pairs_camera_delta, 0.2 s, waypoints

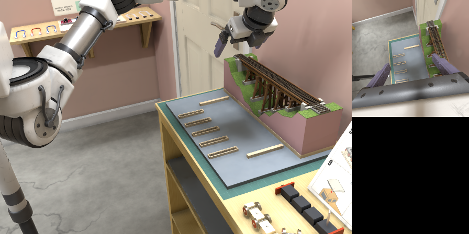R 166 -185 922, -16 34 93, 94 -24 25, 110. Camera 589, -7 -85 -52

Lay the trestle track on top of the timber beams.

position x=-10 y=+3 z=-5 rotation rx=-0.3 ry=-0.4 rz=+0.0
